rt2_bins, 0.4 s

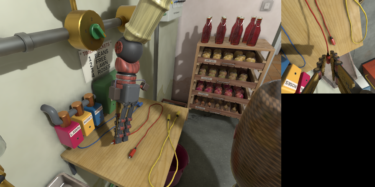R 529 281 85, -6 36 -93, -95 26 16, 13. Camera 263 543 464, 48 -71 -52, -84 -55 -3

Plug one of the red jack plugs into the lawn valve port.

0 130 143 142 145 163 54 255
